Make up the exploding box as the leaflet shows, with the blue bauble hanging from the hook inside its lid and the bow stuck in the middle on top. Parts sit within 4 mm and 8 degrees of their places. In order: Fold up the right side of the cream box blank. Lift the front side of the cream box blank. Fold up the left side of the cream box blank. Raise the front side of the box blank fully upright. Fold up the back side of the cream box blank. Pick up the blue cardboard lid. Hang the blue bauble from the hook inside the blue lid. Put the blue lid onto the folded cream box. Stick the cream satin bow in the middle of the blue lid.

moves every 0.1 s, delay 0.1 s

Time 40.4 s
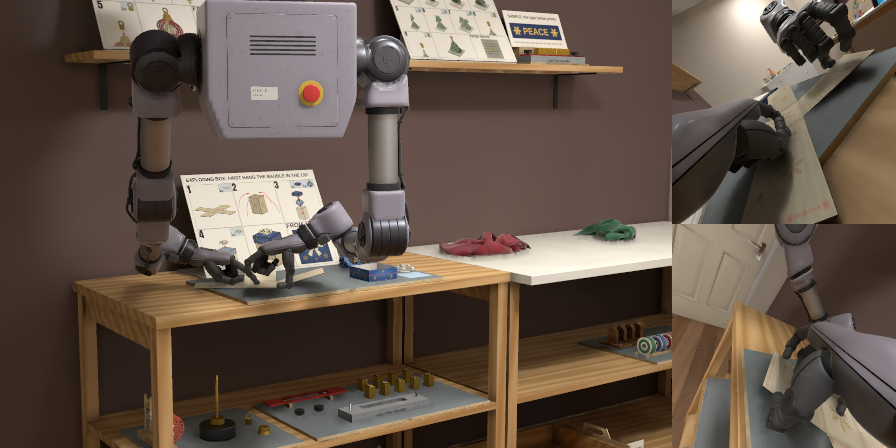C506 R459597809468594489406467495031t516514609i524577610m505543575r489540566l473538559e526559746 L437607843540592506409540487000t533422594i526390621m505460564r489462559l473464555e403544769

R499482508488501506500
R498481510488501504500t499504499
R497482512488500501500
R497484513488500500500 Lt500504505
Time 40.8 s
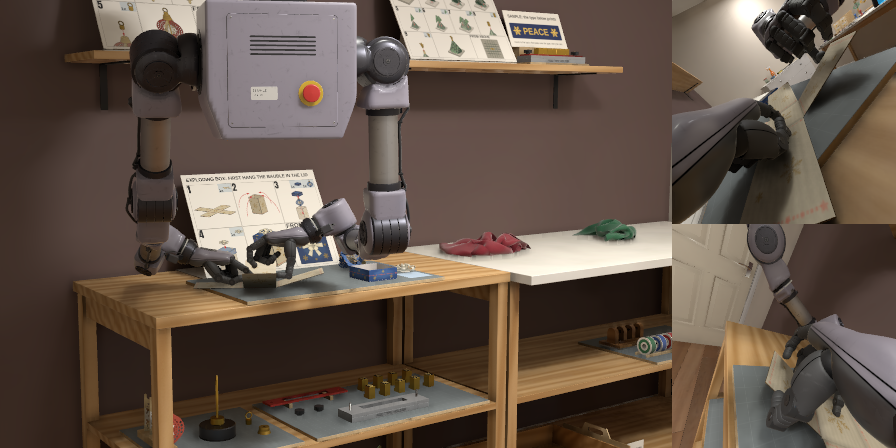C506 R459590812462589474408461503030t516515608i524577610m505543575r489540566l473538559e527559753 L437607843540592506409540486000t533422594i526390621m505460564r489462559l473464555e403544769

R497486513489500500500
R498491508493500499500
R498497501498500500500
R499508491505500500500
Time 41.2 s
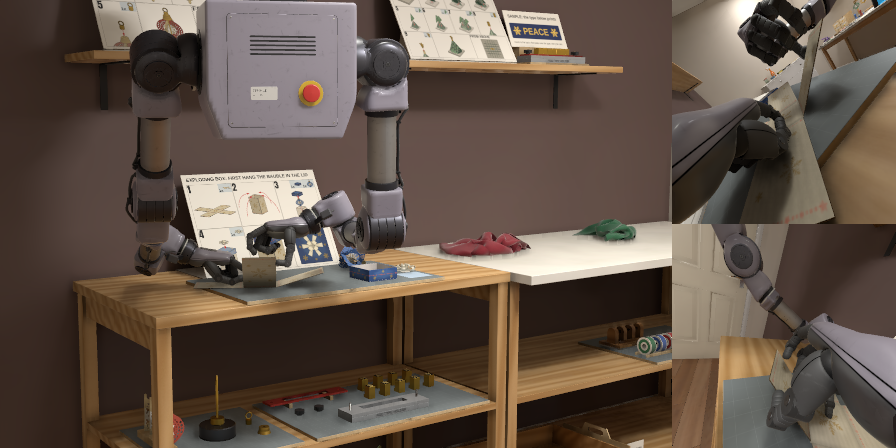C506 R459584816462584462408462508029t515516608i524577610m505543575r489540566l473538559e525558762 L437607843540592506409540487000t533422594i526390621m505460564r489462559l473464555e403544769

R500516484512500501500
R500520482514499500500 Li499508502
R499519485513499499500
R501515490511500500500
